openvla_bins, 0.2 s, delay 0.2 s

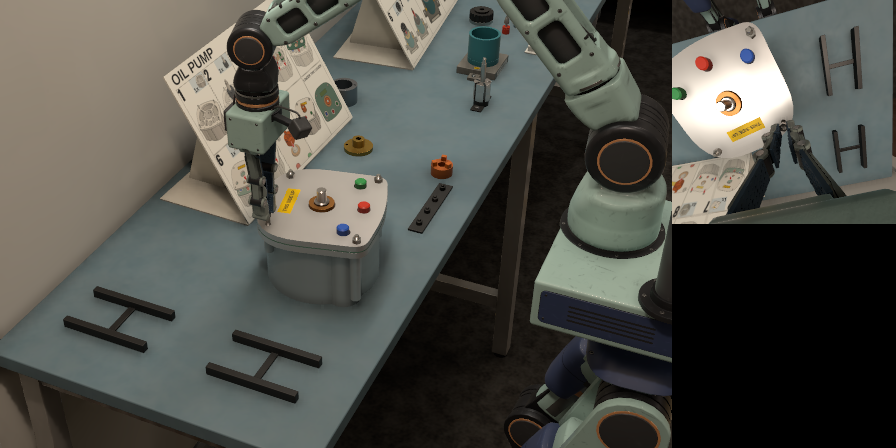R -112 -32 1632, 1 81 59, -39 54 -74, 12. Base. Camera 1101, -1 -81 -59

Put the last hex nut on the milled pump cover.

128 131 130 128 129 129 14 128 128 128
